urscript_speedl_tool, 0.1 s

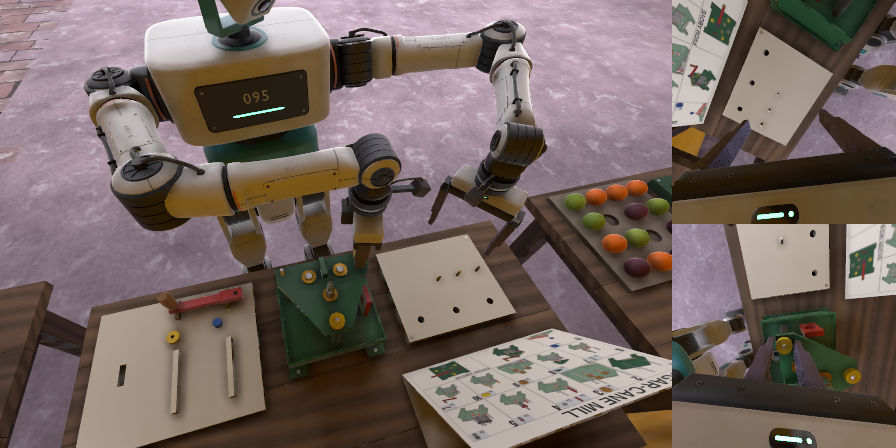R 61 553 325, 0 100 0, -2 0 -100, 36. L 300 571 390, 0 100 0, -79 0 61, 128. Base. Camera 760, 1 81 59, 100 -2 0

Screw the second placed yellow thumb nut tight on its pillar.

speedl(in_tool([0.000, 0.000, 0.000, 0.00, 0.00, 0.00]), a=5) # right
rq_move(255) # right
speedl(in_tool([0.000, 0.000, 0.000, 0.00, 0.00, 0.00]), a=5) # left
rq_move(0) # left
set_base([0.000, 0.000, 0.00])
